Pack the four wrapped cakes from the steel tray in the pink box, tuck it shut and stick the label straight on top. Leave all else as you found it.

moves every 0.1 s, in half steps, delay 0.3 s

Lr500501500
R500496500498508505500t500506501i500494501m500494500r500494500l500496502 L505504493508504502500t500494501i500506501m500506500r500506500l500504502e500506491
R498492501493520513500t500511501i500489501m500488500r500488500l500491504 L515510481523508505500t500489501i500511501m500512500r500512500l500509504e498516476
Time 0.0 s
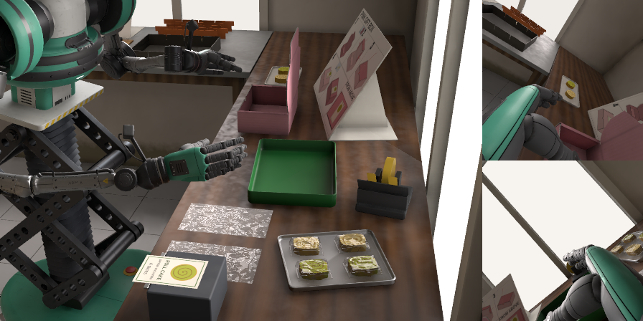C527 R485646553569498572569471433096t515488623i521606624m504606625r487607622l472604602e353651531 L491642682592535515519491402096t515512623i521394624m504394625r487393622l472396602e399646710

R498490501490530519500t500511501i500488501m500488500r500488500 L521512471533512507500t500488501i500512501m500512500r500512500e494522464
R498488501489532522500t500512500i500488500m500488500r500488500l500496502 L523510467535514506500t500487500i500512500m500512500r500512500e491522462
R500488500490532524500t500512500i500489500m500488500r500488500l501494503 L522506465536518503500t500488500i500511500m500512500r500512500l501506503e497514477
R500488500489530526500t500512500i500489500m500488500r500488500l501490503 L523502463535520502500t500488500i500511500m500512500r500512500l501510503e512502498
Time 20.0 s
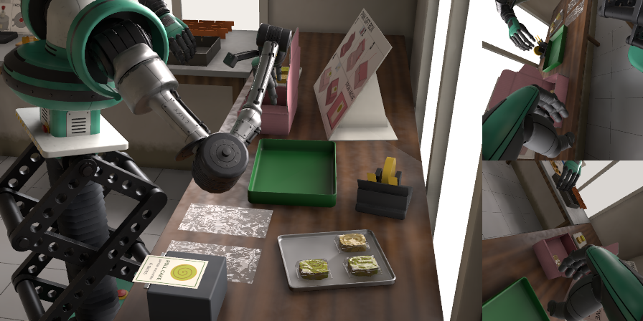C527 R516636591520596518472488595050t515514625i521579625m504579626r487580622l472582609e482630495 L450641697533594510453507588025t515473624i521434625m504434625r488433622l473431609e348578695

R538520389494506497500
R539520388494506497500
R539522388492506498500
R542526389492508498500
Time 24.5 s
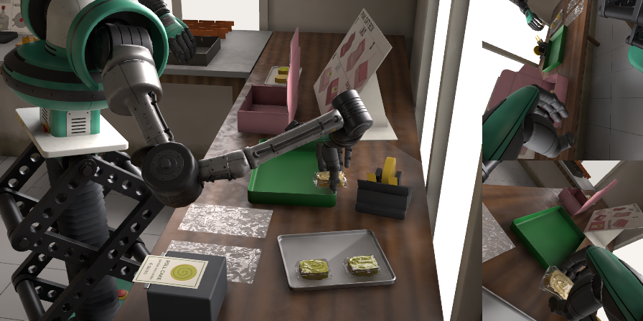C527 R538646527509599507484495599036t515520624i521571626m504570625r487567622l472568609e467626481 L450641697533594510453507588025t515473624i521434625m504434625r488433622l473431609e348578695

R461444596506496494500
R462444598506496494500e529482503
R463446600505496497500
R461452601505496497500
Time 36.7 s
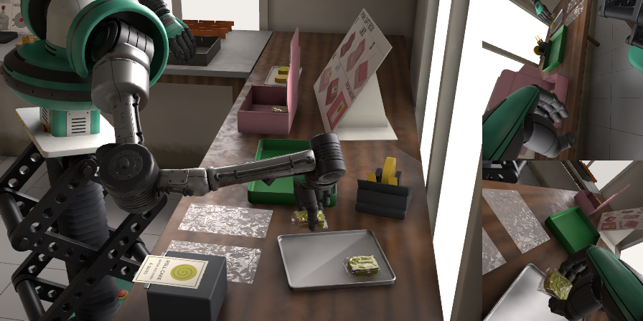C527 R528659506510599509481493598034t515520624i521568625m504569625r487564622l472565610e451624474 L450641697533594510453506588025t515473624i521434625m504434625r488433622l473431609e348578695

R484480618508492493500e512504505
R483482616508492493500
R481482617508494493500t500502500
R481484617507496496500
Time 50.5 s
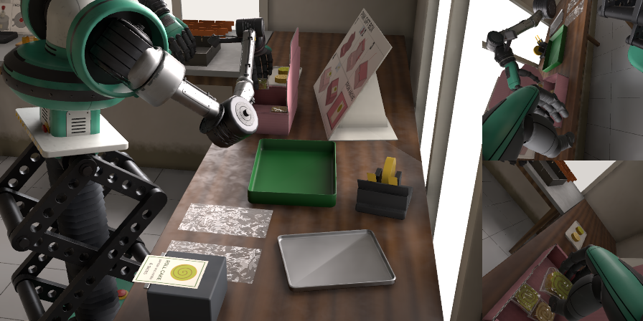C527 R508651669513599503507496600036t516520624i521572625m504571625r488567621l473569610e492630562 L450641697533594511453506588025t515473624i521434625m504434625r488433622l473431609e348578695

hold
hold
R502500499502500499500
hold
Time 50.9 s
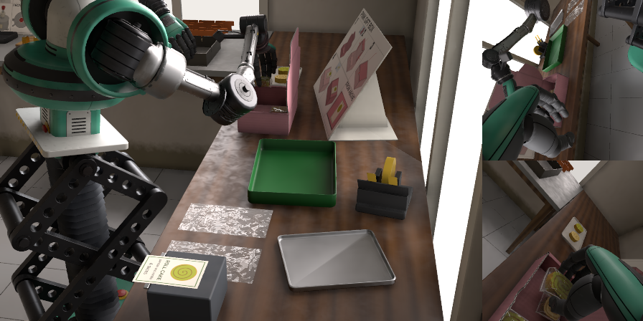C527 R510652675512599502509497600036t516520624i521572625m504571625r488567621l473569610e490626570 L450641697533594510453507588025t515473624i521434625m504434625r488433622l473431609e348578695

R500522500
R500558500
R499584498
R494582501
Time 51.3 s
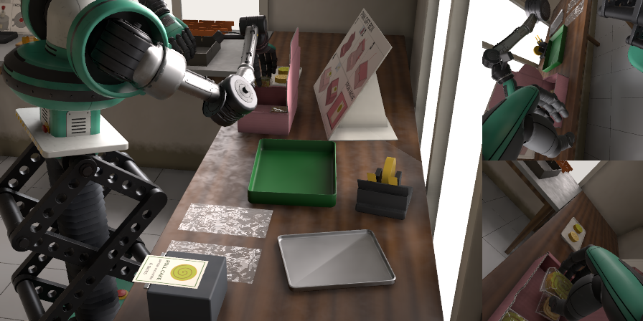C527 R510654675513599502509496600036t516520624i521572625m504571625r488567621l473569610e490627570 L450641697533594510453507588025t515473624i521434625m504434625r488433622l473431609e348578695

R491572500
R494558501
R499538498t499501500r500501500l500501500
Rt499499500i500502500m500503500r500505501l499505500
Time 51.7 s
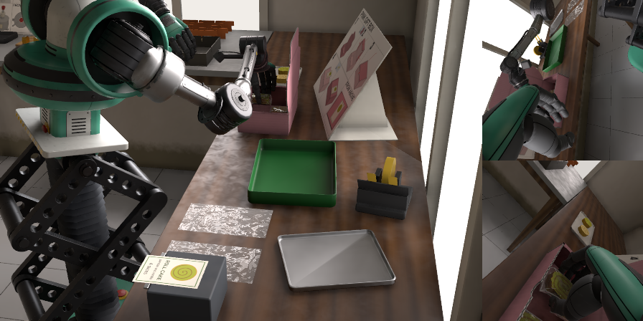C527 R509672675512599502509497600036t516520624i521572625m504571625r488567621l473569610e487632568 L450641697533594510453507588025t515473624i521434625m504434625r488433622l473431609e348578695

R502504499t499496500i500505500m500506500r500510500l499510500
Rt500496500i500505500m500506500r500510500l500510500
Rt500496500
Rt500498500
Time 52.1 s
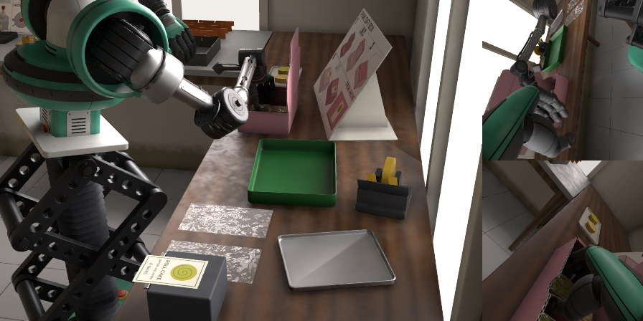C527 R509675675513599502509497600042t515518624i521576625m504575625r488574622l472576610e485634568 L450641697533594510453507588025t515473624i521434625m504434625r488433622l473431609e348578695

hold
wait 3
R499466498
R497432499
R492412498
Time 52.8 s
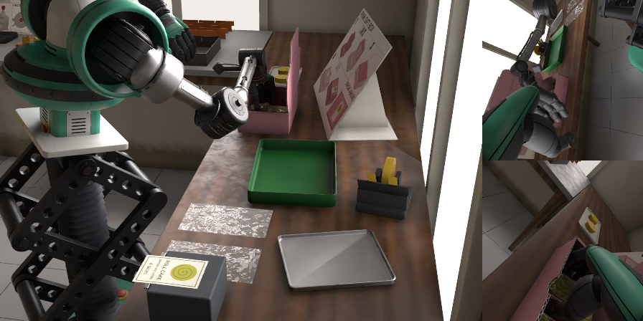C527 R509675675513599502509497600047t515516624i521578625m504578625r488578621l473580610e485633568 L450641697533594510453507588025t515473624i521434625m504434625r488433622l473431609e348578695

R484418495
R468424492
R458436489
R467460490
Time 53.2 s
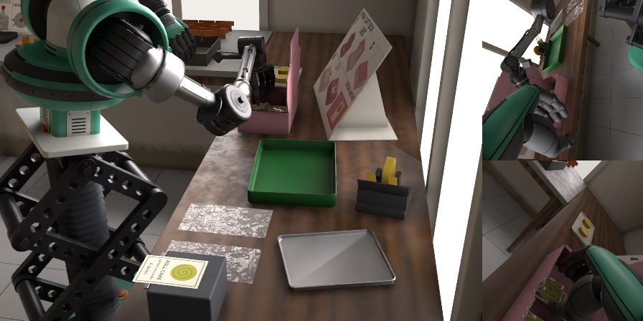C527 R507660675513599503509496599047t515516624i521578625m504578625r488578621l473580610e488631568 L450641697533594510453507588025t515473624i521434625m504434625r488433622l473431609e348578695

hold
hold
hold
B500501499
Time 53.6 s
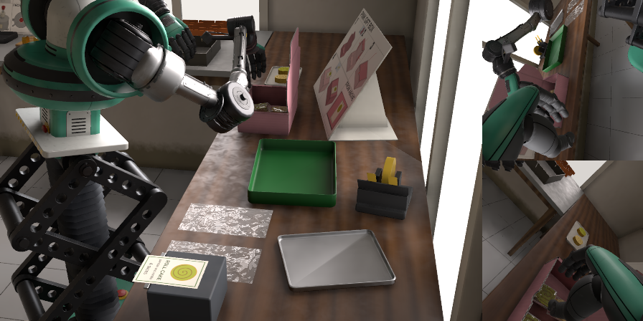C527 R501651673513599502509496599047t515516624i521578625m504578625r488578621l473580610e489630568 L450641697533594510453507588025t515473624i521434625m504434625r488433622l473431609e348578695

B499504496
B499510491
B498516485
B498521480
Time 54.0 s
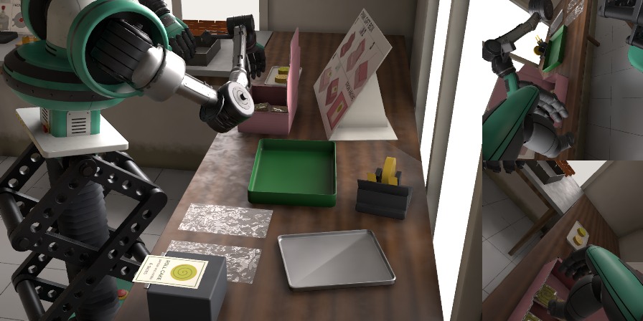C527 R502651673512599502510496599047t515516624i521578625m504578625r488578621l473580610e488630568 L451641697533594510454506588025t515473624i521434625m504434625r488433622l473431609e348578695

B497526476
B497531471
B496536467
B496540463
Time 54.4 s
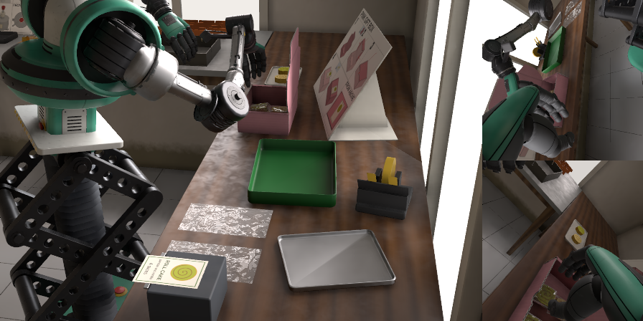C527 R502651674513599502514497599047t515516624i521578625m504578625r488578621l473580610e483630570 L452641700533594509457506590025t515473624i521434625m504434625r488433622l473431609e350578705

B495544459
B495548455
B495551452
B495553450
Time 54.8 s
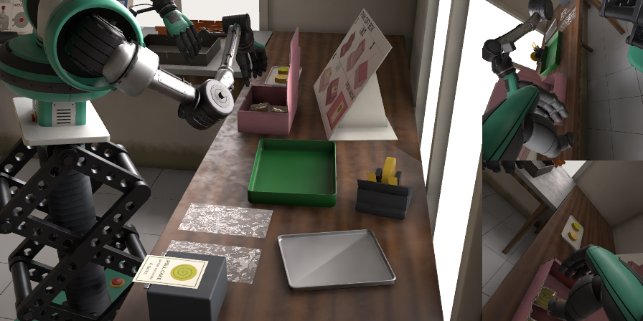C527 R502651676513599501523496597047t515516624i521578625m504578625r488578621l473580610e473630575 L455641707534594506466506594025t515473624i521434625m504434625r488433622l473431609e354578722

B495555449
B495557447
B495558446
B495559445
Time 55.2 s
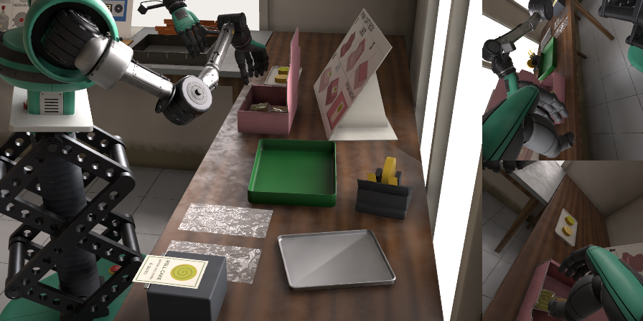C527 R503651679513599499538496592047t515516624i521578625m504578625r488578621l473580610e459630582 L461641717534594500481506598025t515473624i521434625m504434625r488433622l473431609e362578745

B495559446
B495558446
B495556448
B495554449
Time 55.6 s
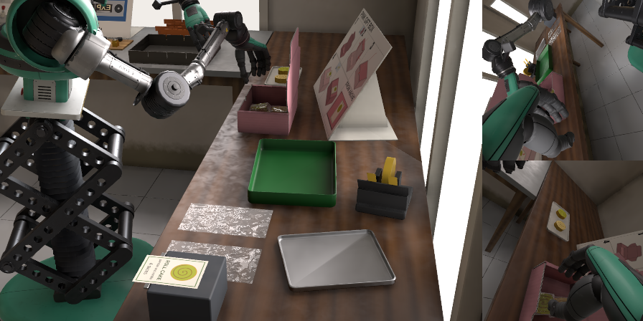C527 R504651682512599497552496585047t515516624i521578625m504578625r488578621l473580610e446630593 L468641726534594495497507600025t515473624i521434625m504434625r488433622l473431609e375578769

B495552451
B495550454
B496546457
B496542460
